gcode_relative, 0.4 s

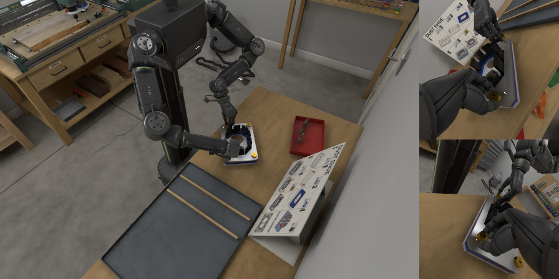R 454 -174 913, 0 0 -100, -52 86 0, 15, tips 15 24 104, 20 53 106, 5 49 105, -8 36 47, -19 35 43. L 340 -7 906, 0 0 -100, -95 32 0, 15, tips 14 -25 105, 21 -55 106, 5 -51 105, -9 -36 47, -18 -35 43. Base. Camera 831 -752 1873, -40 48 -78, 80 59 -5

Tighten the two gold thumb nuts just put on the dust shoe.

T1 G91 G1 X0.0 Y-0.1 Z-2.9 A0.0 B0.0 C0.0 S0.0
T2 G91 G1 X0.0 Y0.0 Z0.0 A0.0 B0.0 C0.0 S0.0
